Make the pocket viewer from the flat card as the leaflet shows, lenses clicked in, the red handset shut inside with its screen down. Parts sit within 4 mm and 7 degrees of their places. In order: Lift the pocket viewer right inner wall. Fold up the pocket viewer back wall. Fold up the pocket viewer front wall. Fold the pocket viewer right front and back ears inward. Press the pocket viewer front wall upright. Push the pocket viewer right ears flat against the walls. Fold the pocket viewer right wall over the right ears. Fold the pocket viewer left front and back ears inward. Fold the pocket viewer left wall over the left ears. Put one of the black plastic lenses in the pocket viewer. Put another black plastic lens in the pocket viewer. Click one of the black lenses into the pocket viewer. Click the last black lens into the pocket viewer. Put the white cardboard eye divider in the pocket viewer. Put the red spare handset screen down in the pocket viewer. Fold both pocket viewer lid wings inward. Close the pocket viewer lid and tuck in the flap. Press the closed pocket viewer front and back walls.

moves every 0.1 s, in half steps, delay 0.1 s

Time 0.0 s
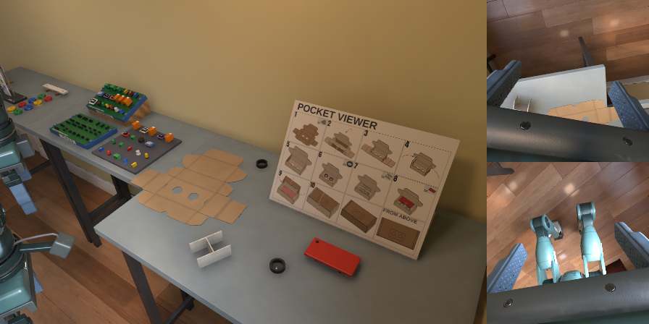C536 R411627329500600500551500414110e433584258 L383614389500600500450500586110e313574414

hold
B503499502
B510497506
B519493512
B529490519
B538487524
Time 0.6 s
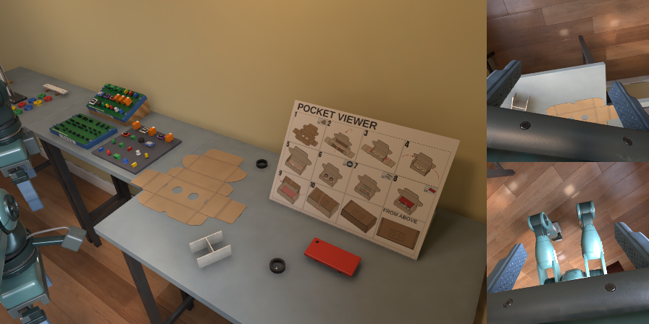C536 R418627333500600500554500416110e442584263 L387614392500600500447500585110e317574415

B547485529
B553483533
B558481537
B562480540
B565479541
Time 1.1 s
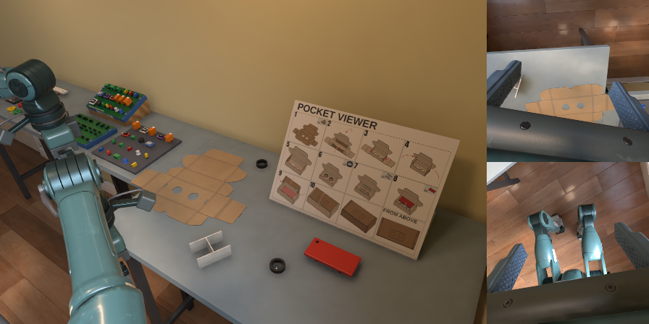C536 R443627352500600500564500423110e476584285 L404614407500600500437500577110e332574420

B566479541
B565480541
B563481540
B559481538
B553482534
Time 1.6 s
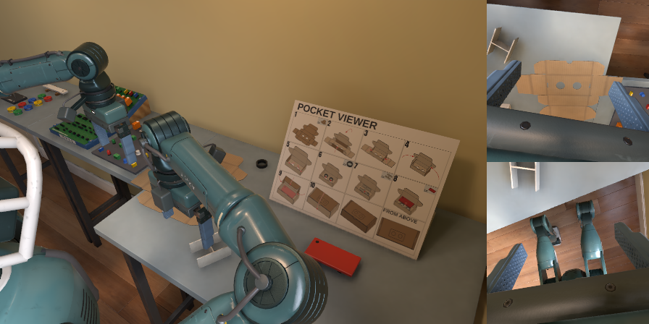C536 R466627376500600500574500433110e505584311 L421614425500600500427500568110e346574427

B547484530
B540487525
B531490520
B521493514
B512496508
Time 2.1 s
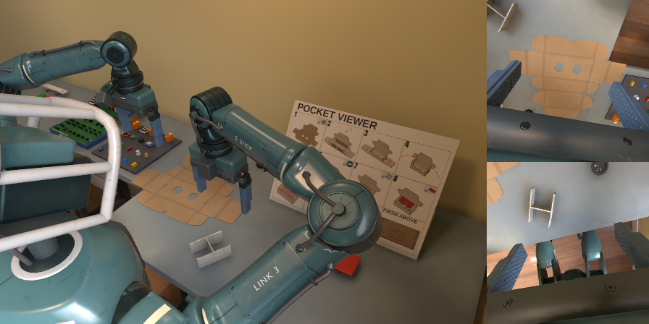C536 R481627394500600500580500441110e528584336 L431614439499600500420500560110e357574434

hold
hold
hold
hold
hold
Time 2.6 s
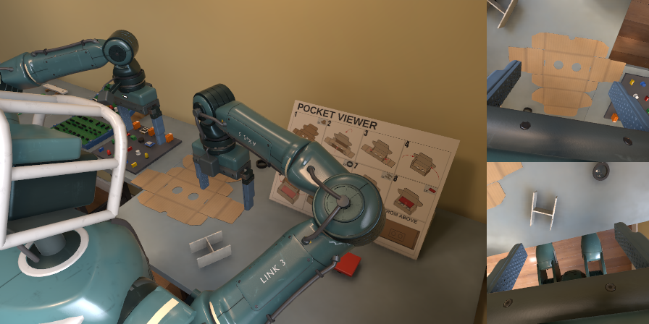C536 R482627396500600500581500441110e530584339 L432614440500600500420500560110e358574435

hold
hold
R499514516500514500488 L505492511516508487460
R495532534500530500500 L509482522532516475460
R492548551500548500500 L510476529544522467460e450526503
R492558564500560500500 L514474531550524461460e446544514
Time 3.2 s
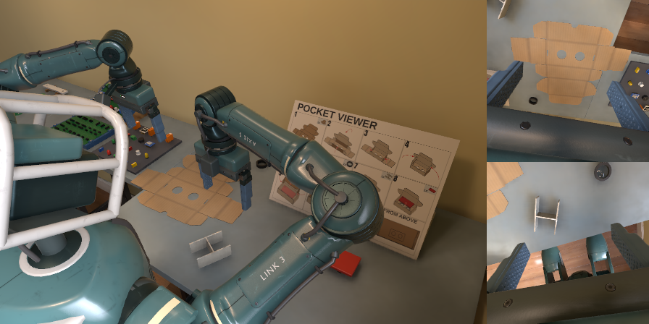C536 R481631400500600500571500430098e528585344 L433612443512598515425499566097e352576435

R491566572500564500500 L514472533552526460460e445554516
R489568572500566500500 L515470535554526460460
R489568572502568499500 L514472533554526460462
R489568572502568499500e464514558 L514474531552526460500
R490568574502566499500e462518557 L514476531552524460500
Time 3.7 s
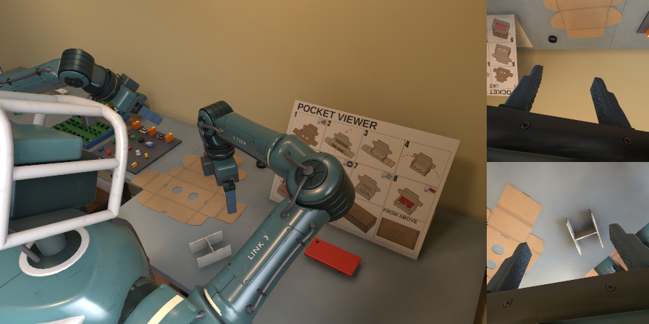C536 R478649419500600500518500402098e520589359 L437604451552569549441488580052e336592437

R490566574500566500500e460526558 L514478531554524460500
R491566572500566500500e457532557 L514482531554526460500
R490564570502564499500 L511484530552526460500
R493554557502552499500 L509486527553526462500
R494538541503538501500 L508492525555528468500
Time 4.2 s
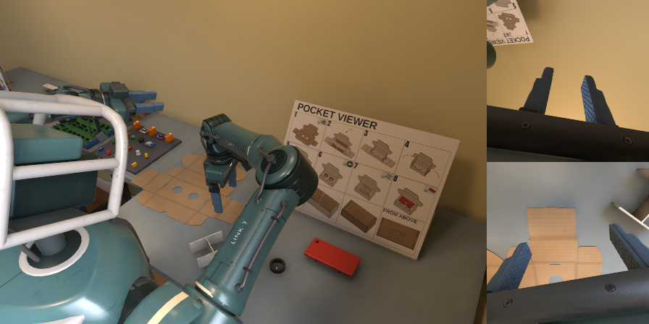C536 R476666438500600499459499409098e509597374 L441599459582518554453468582036e323615435

R497520521503522501500 L507498519559532479500
L506502513559534488500
R501500502 L504502509548528494500
L504504507537520497500
L502504504524512499500
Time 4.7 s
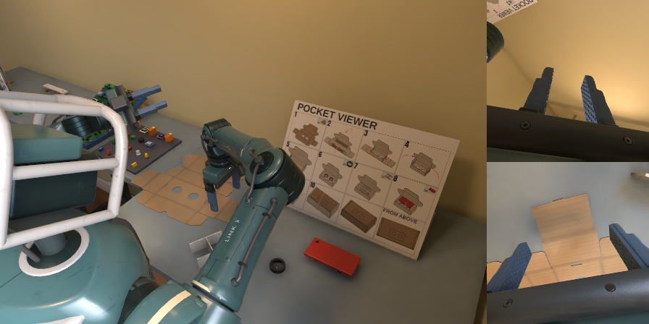C536 R475670442500600500447500415098e507599376 L442599463594485531466439572036e318624432

L501502502511506499500
L500500500504502498500
L502500499
hold
hold
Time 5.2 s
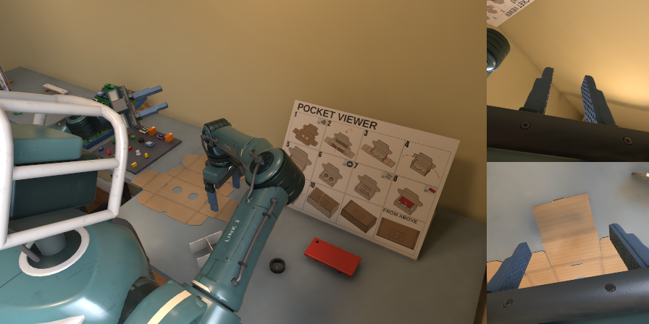C536 R475670442500600500447500415098e507599376 L442600464595482524470431566036e318624432

hold
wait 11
L500502500500500500500
hold
Le500502500
hold
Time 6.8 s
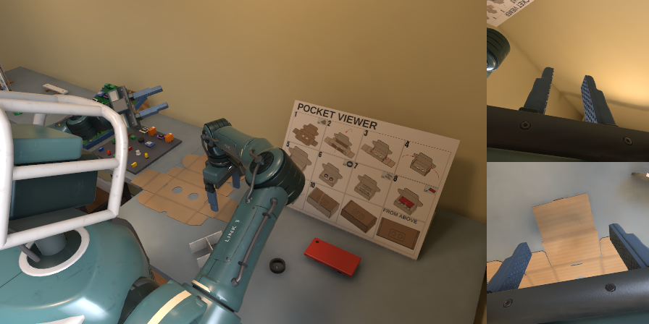C536 R475670442500600500447500415098e507599376 L442600464595482524470432567036e318624432

Le500500500
Le500498500
Le500500500
Le500500500
Le500500500
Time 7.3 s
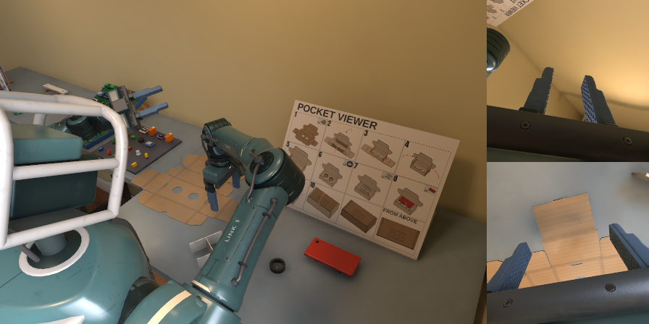C536 R475670442500600500447500415098e507599376 L442600464595482524470432567036e318624432

Le504516503
Re500500500 L502506504511506499500e505524506
L504516509529516499500e506504508
Re501502502 L507528514546526493500e522554522
L505528520563534486500e534576532
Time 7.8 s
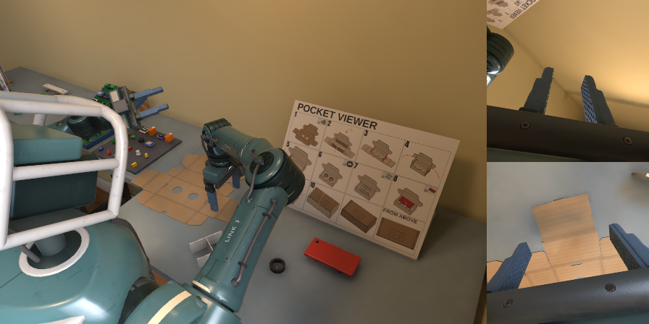C536 R475670442500600500447500415098e507599376 L443603464597483518476426563036e319625432

L503542528581544484500e551596544
L495560538596554481500
L487578549605560478500
L477596556610560478500
L472608559603556482500
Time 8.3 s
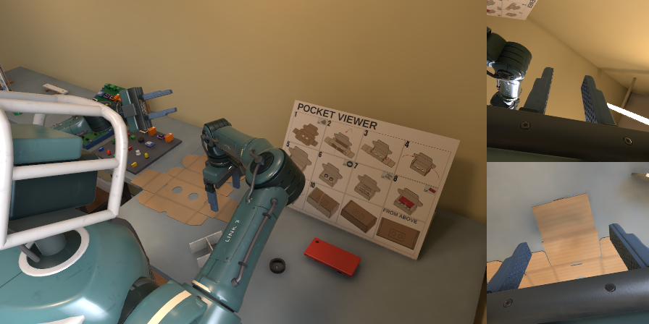C536 R475670442500600500447500415098e507599376 L448603464597478489484409538036e327631440

L479600547584548489500
L496564524566538494500
L503540514561534496500
L502546517561534496500
L499548521560534494500e581464528
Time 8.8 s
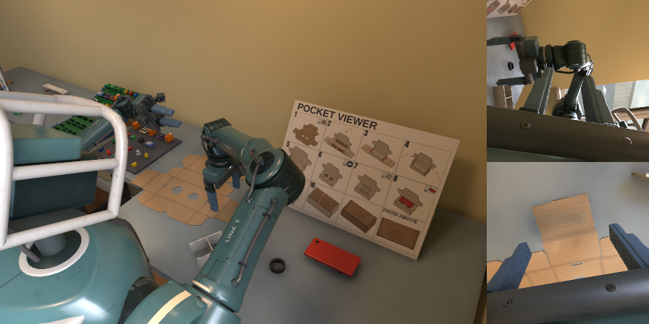C536 R475670442500600500447500415098e507599376 L444624474580496440475407474036e354647452

L500548522560534494500
L499548525561532496500
L498546523555530497500
L497540521547526496500e551454508
L499528516534518496500e530458505
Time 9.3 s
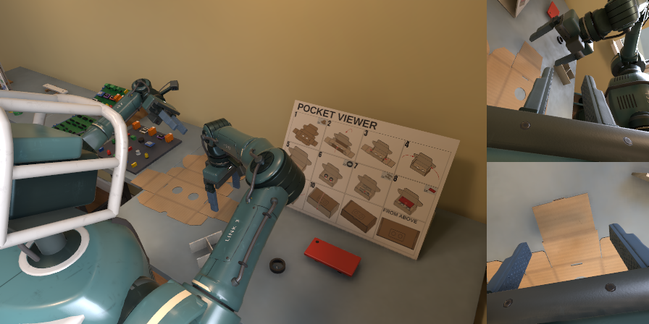C536 R475670442500600500447500415098e507599376 L444637481557533425456435438036e378634459

L500512509517508498500
hold
hold
hold
R501520502
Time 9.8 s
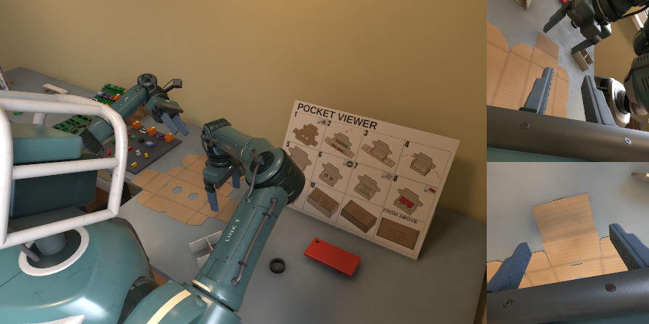C536 R475670442500600500447500415098e507599376 L444640483553541426451443434036e379631459

R502538504500498500500
R502544504
R500536504500498500500
R502528504
R501524502
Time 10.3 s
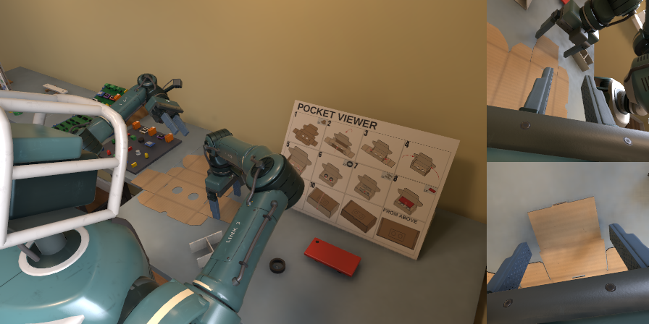C536 R476679443500600500448500414098e507603378 L444640483553541426451443434036e379631459

R500522500
R500518500
R500510500
R500504500
hold
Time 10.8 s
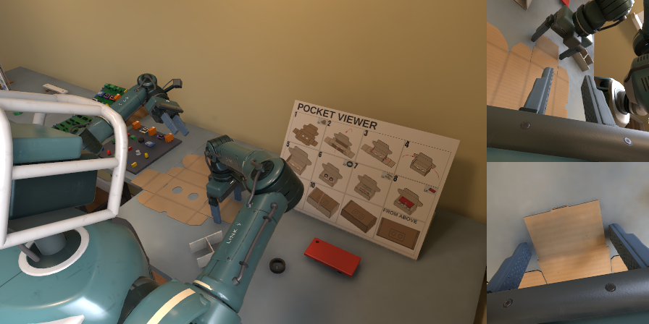C536 R476683443500600500448500414098e507606378 L444640483553541426451443434036e379631459

hold
R500502500500500500481
hold
hold
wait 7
R504494498506500495500
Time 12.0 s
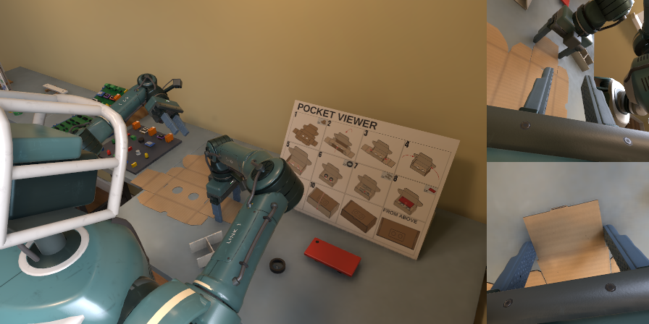C536 R476683443500600500448500414085e507606379 L444640483553541426451443434036e379631459

R507480496518500487500
R516468492527502482500
R524466486531502482500e512432461
R531466482531504482500
R538468477530504480500
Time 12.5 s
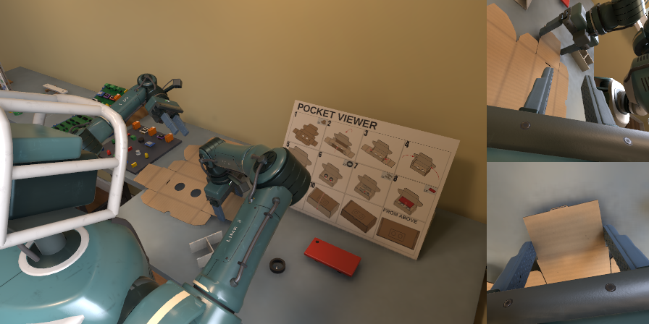C536 R480677441513597521449524418085e510592370 L444640483553540426451443434036e379631459

R541470475529504478500
R540472473528504479500
R539472471529504481500
R538472469530504480500e508468462
R534474469529506478500e514484470
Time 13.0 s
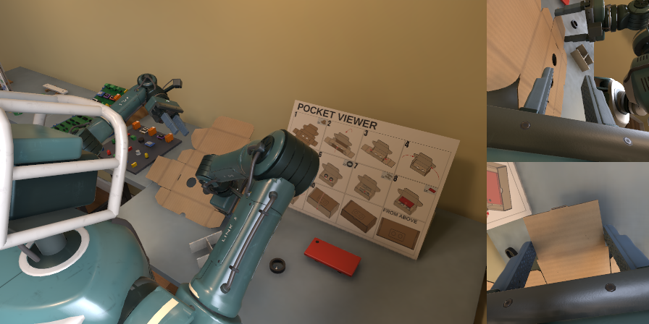C536 R489670435529585543453552429085e510580361 L444640483553540426451443434036e379631459

R528474470531506478500
R518476473531504478500
R507478474529502477500
R500484482522500482500
R498492492512500492500
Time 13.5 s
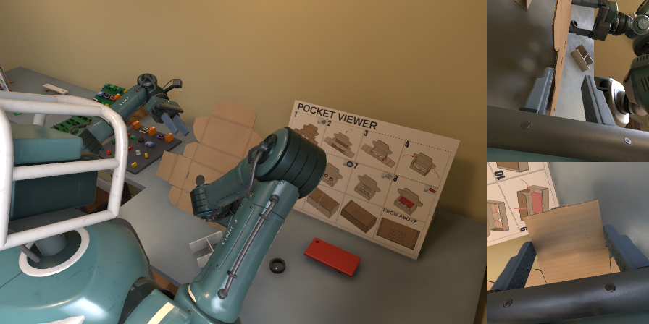C536 R496663427546563563464578449085e511576356 L444640483553541426451443434036e379631459

hold
hold
hold
L511506486498500501483
L522512469496502502500
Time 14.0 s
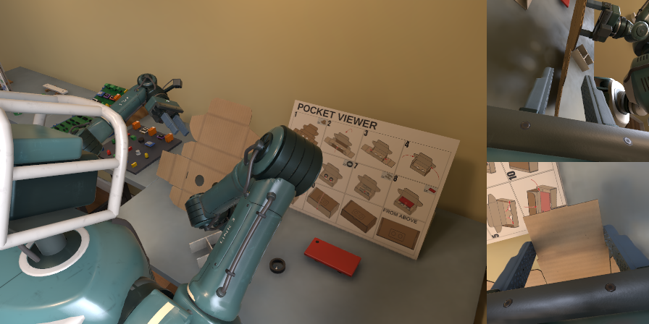C536 R495662426548558566466582453085e510576357 L445640482553540426452442434035e378632459

L530520458
L534522456497500499500
L535524453
L533524454
R500498500 L530522458
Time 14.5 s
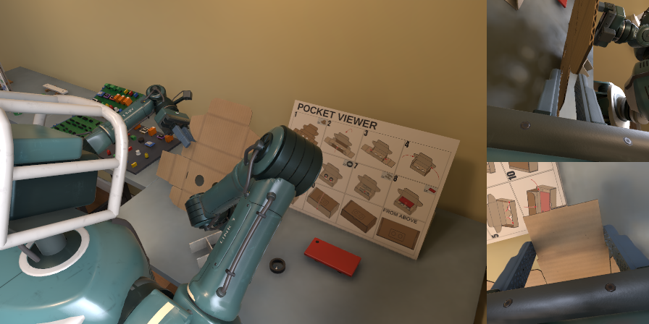C536 R495662426548558566466582453085e510576357 L452646471553539424451441436019e374638458

L524518463
L513510478
L505502493
R500500500502500499500
hold
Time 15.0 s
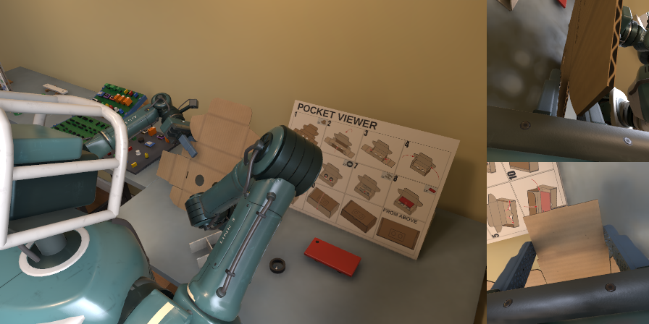C536 R495662426548557566467582453085e510576357 L457649465553539424451441436019e373642457

hold
L501500502500502500494
hold
L501502502502502499495
hold
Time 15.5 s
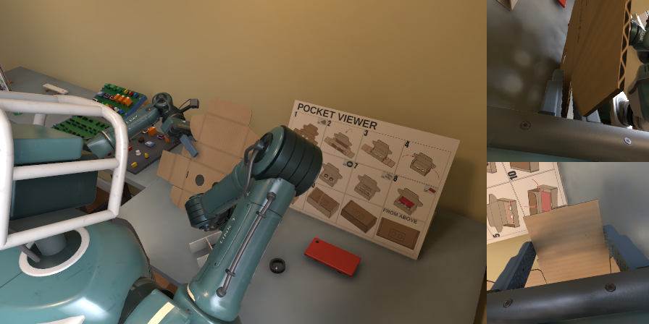C536 R495662426548557566467582454085e510576357 L457649465552539424451441436009e373641457

L500500500500500500497
hold
hold
R502502504500500500510 L500500500499500498497
R503506505500500500506
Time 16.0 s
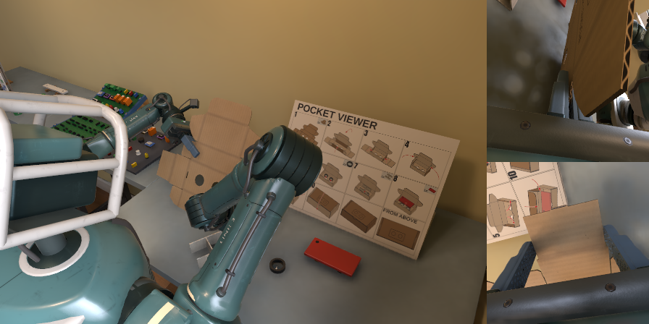C536 R496662426548557566467582453085e510576357 L457649465552539424450442436002e373642457

R503504505
L500500500500500500504
hold
hold
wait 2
R500500500500500500494
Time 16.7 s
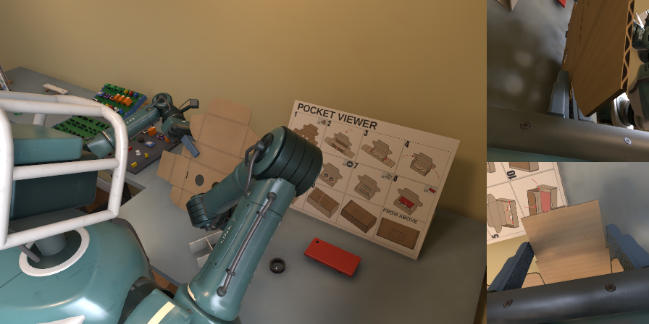C536 R496663427548557566467582454091e510577358 L457649465552539424450442436002e373642457

hold
R500500500500500500494
hold
R500500500500500500494
hold
R503502501 L501500502504500498500
R504504503 L502502504508500494500
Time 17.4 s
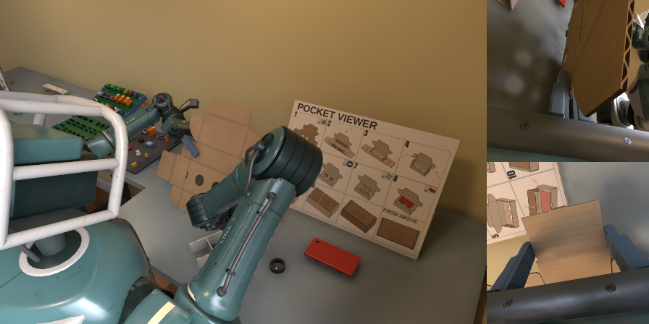C536 R496663427548557566467582454085e510577358 L457649465552539424450442436002e373642457

R505508506 L503506505514500488500
R506512508 L504508507521498483500
R507516510 L504512507526498480500
R507518510 L504516507530498476500
R506520508 L501518506532500475500
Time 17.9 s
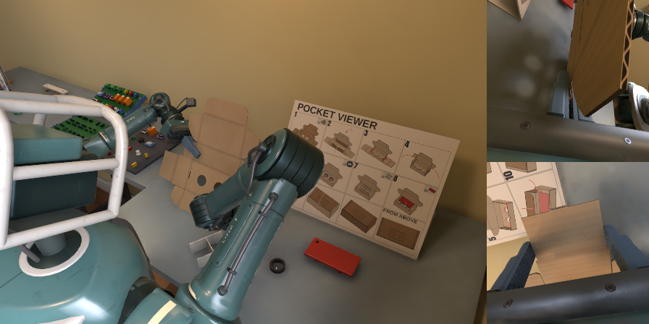C536 R498665429548557566466582454085e512580360 L458651466558545432444461427002e369643457

R506522508 L500518504530500476500
R505520506e514524511 L499518503529498477500
R504518503e519526506 L499516503524498481500
R503512501e513520504 L498512501519500484500
R503510501 L498508501512500489500
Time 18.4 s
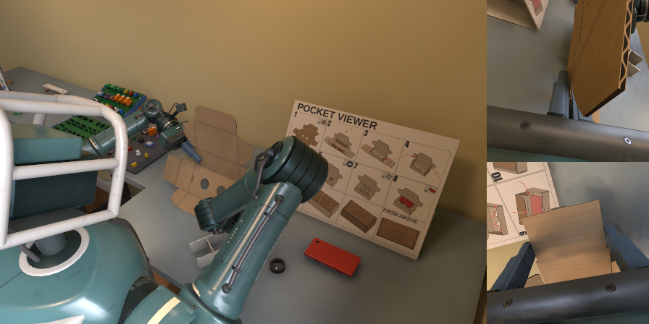C536 R499670431548557567466582454085e514585362 L458655467567548443440490421002e362646455

R503506501 L498504501508498494500
hold
L499500503501500497500
hold
hold
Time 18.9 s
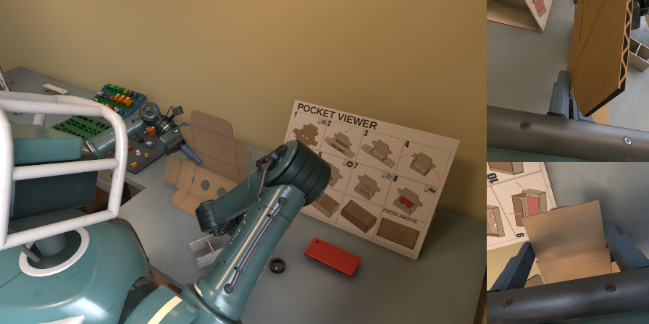C536 R499671431548557567466582454085e515586362 L458657467569549447439499420002e360647454

R502500499499500498511
hold
R500498500500500500500 L500500500
hold
hold
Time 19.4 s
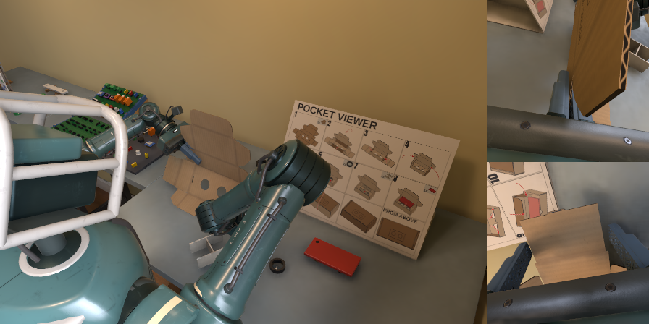C536 R499671431548557566466582454096e515586362 L458656467570548447440500420002e360647454

R494490492
R485476483 L500502500
R477466480 L499514503
R467468483498500501500 L497532508500498500500
R447482497488500508500 L496546513501498502500e496508497
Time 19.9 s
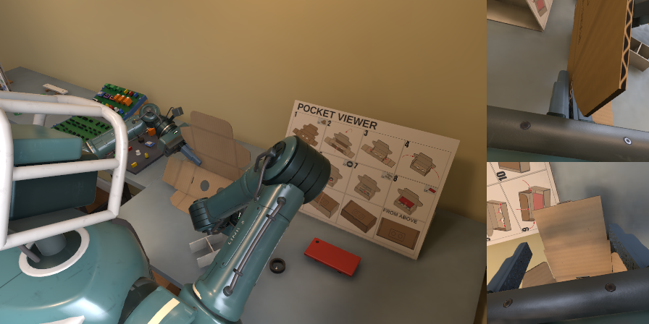C536 R495666427548557566466582453096e514583360 L458658467570548447440499420002e360647454

R427498510477500516500 L495550516e498508496
R412506517472500521500 L495552516501498502500
R404508519471500522500 L496554513
R402508518471500522500 L496548513501498502500
R403506520472500521500e459518539 L497542513
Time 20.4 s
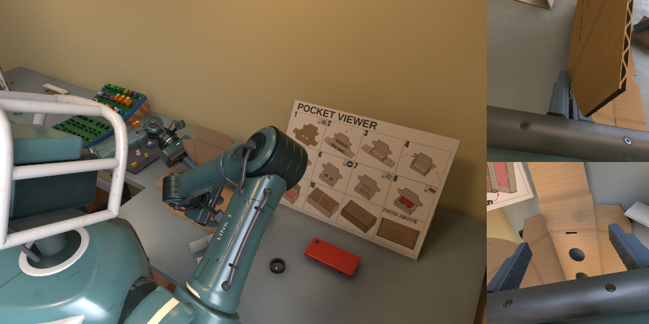C536 R474666430538577551455564437096e506581366 L457672471570549448441498419002e360650453

R403506520472500521500e458524541 L497532508
R403506520472500521500e459532543 L497524504
R416506515476500519500e465532538 L498514501
R434504511481500516500 L500506500
R462502505489500510500
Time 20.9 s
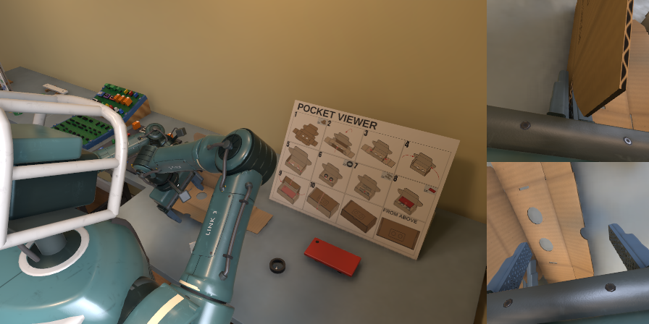C536 R448667435521593529445536424096e494590378 L456678473570549448441498419002e361653452

R486502503
hold
R503500501
R503500501500500500460
R503500501500500500460
